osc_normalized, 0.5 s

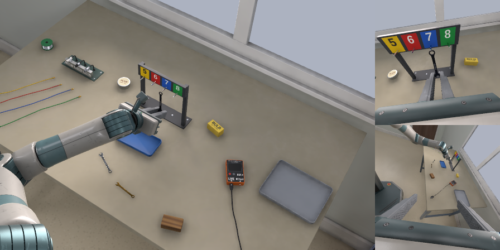R 615 6 335, -16 73 -66, 87 42 26, 128. L 490 764 81, 61 53 -59, 66 -75 0, 17. Camera 229 -194 1257, 22 59 -78, 96 -28 6

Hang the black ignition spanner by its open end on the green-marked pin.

[0.001, 0.001, -0.001, 0.000, 0.000, 0.000, -1.00, 0.160, -0.129, -0.010, -0.007, 0.012, 0.000, 1.00]
